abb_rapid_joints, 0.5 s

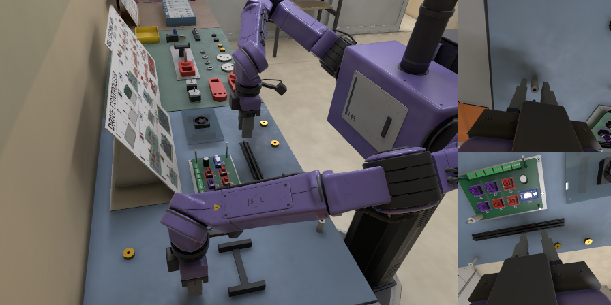R joints 129 50 61 124 -39 -95 100, 400 -160 132, 0 0 -100, -10 -99 0, 30. L joints 111 16 40 57 -23 -81 41, 644 196 39, 0 0 -100, -10 -100 0, 31. Torso joints 657. Base. Camera 707 562 696, -26 -72 -64, -95 32 3
T_ROB_R: MoveAbsJ [129.3,49.7,61.2,123.9,-39.3,-94.9,100.1], vmax, fine, tool0;
T_ROB_R: g_MoveTo 29.9;
T_ROB_L: MoveAbsJ [110.8,15.6,39.9,57.5,-23.3,-80.8,41.3], vmax, fine, tool0;
T_ROB_L: g_MoveTo 31.0;
Set_torso [656.5];
Set_base [0.0,0.0,0.0];

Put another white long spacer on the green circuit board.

T_ROB_L: MoveAbsJ [111.5,15.6,40.0,57.7,-22.9,-81.5,41.6], vmax, fine, tool0;
T_ROB_L: g_MoveTo 0.0;
